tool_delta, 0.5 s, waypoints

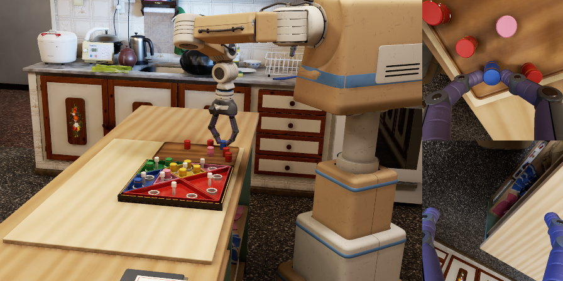R 363 258 1865, 0 100 0, -89 0 -46, 126, tips 0 -74 146, 0 74 147. L 54 533 1636, 0 100 0, -87 0 49, 17, tips 0 16 146, 0 -17 146. Base. Camera 1430, 1 31 95, 100 -3 0

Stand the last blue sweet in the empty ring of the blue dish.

R500500500 L539506456500500498486t500494498i500512496 B500500500
